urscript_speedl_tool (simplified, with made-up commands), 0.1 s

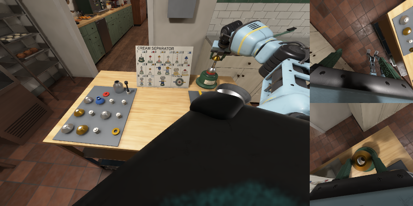R 430 323 718, 21 87 46, 92 -1 -40, 59. L -570 222 -37, 0 100 0, 77 0 64, 110. Base. Head -40 48. Camera 1384, 0 74 67, 100 0 0

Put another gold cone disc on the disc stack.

right: speedl(in_tool([-0.027, 0.011, 0.058, 0.00, 0.00, 0.00]), a=5)
right: rq_move(132)
left: speedl(in_tool([0.000, 0.000, 0.000, 0.00, 0.00, 0.00]), a=5)
left: rq_move(0)
set_base([0.000, 0.000, 0.00])
set_head([0.00, 0.00])
